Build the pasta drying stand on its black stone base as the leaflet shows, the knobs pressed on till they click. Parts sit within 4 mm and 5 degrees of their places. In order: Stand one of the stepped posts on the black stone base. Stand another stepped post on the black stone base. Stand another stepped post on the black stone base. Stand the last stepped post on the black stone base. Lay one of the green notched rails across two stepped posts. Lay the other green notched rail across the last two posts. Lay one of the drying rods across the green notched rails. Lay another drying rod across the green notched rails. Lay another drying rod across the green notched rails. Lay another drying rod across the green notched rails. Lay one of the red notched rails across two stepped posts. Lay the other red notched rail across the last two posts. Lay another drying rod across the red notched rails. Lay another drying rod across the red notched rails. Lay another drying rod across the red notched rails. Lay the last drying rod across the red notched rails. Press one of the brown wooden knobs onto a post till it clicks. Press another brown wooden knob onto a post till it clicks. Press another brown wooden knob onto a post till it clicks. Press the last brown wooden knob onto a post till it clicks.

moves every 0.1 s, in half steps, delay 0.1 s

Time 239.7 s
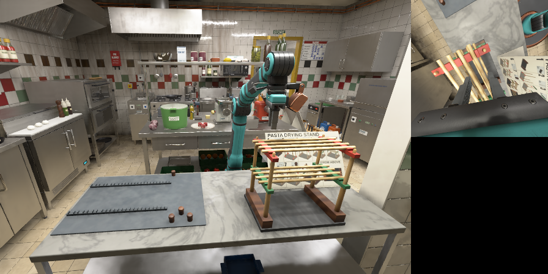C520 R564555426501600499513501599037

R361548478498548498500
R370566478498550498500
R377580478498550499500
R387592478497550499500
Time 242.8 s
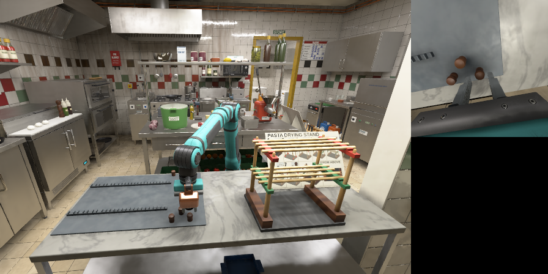C520 R485638401501600492599500511037

R500542496
R500524498
hold
hold
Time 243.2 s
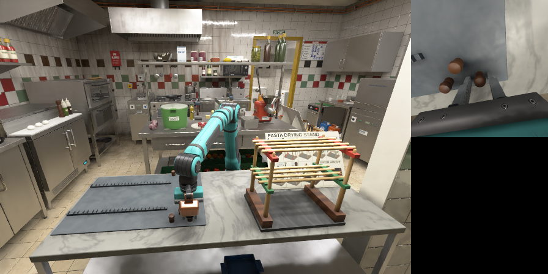C520 R485645400501600492599500511037

hold
R502498502500502502480
hold
hold
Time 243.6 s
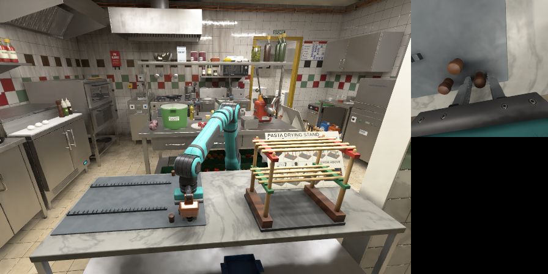C520 R485645400501600492599500511024

hold
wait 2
R500482504500500500490
R500464504
R501434506
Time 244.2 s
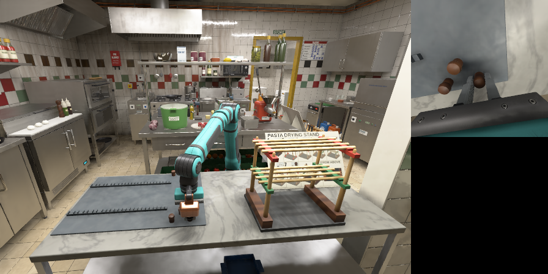C520 R485643400501600492599500510024

R509408507
R527386509
R547370509
R563364511
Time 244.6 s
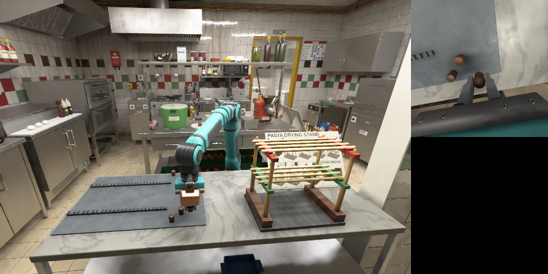C520 R487631401500600492599500510024

R575364510
R581364511
R585366511
R589370511
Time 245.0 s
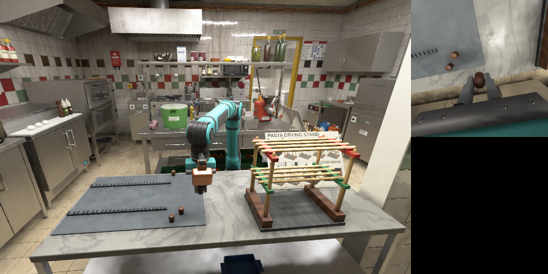C520 R498610402500600492599501510024

R593372512
R597374510
R599376510
R604380509
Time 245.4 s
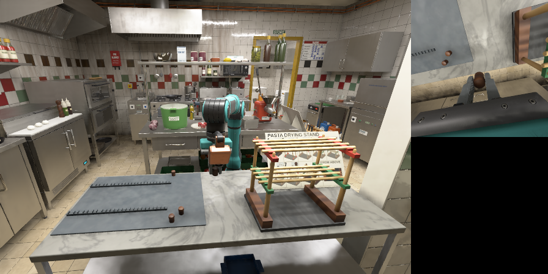C520 R514588404500600492599501510024

R608384509
R614390508
R620396509
R626406507
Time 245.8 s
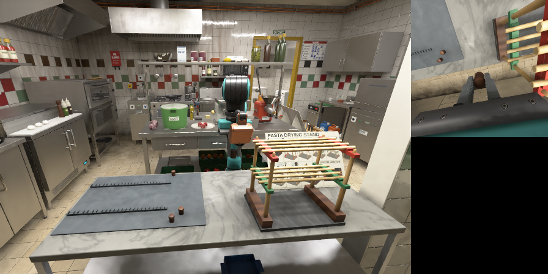C520 R531571404500600492599501510024

R632416506
R640430505
R646444503
R651458502
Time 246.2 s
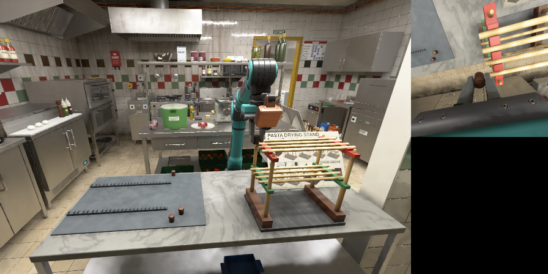C520 R549560405500600492599501510024

R655470502
R655482500
R657490500
R657498498
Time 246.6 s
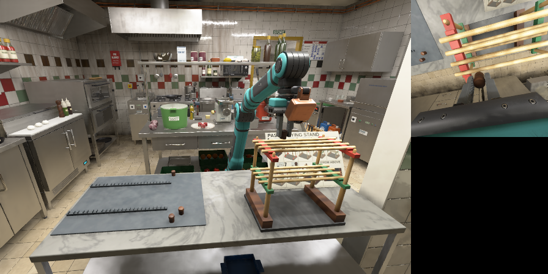C520 R576556404500600492599501510024

R657502498
R657504500
R657504500
R657506500
